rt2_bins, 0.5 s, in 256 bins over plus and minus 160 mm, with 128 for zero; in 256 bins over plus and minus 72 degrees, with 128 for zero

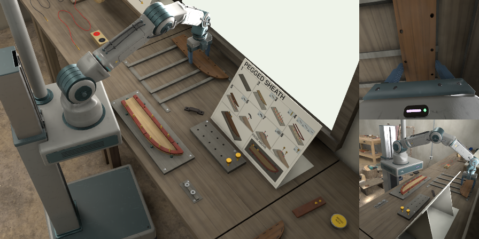R 655 274 826, 0 0 -100, 98 20 0, 84. Base. Camera 13 -1191 2190, 23 62 -75, 94 -35 -1

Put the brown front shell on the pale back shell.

0 98 98 166 128 128 128 84 128 128 128
